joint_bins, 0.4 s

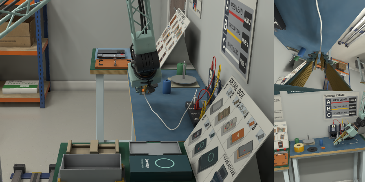R joints -35 54 115 119 45 0, 615 654 71, 5 78 -62, -98 -8 -17, 11. Torso joints 156. Camera 446 -1164 738, 7 93 -35, 100 -7 2

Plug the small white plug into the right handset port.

131 109 131 122 96 86 0 128
